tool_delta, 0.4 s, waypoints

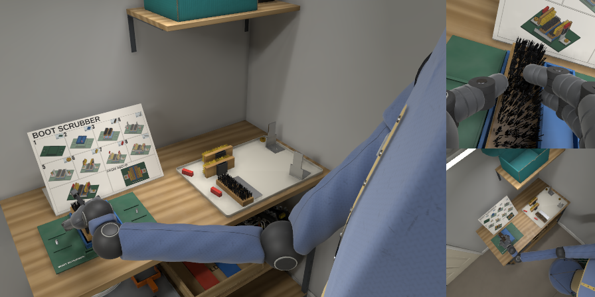R -441 824 957, -46 58 68, 72 -19 66, 25, tips 0 -26 175, 15 12 173, -15 33 179. Base. Camera 901, 0 52 86, 100 -1 0

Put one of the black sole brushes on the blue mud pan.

R496496507496497498485t500515495i500500500m500474492 B500500500
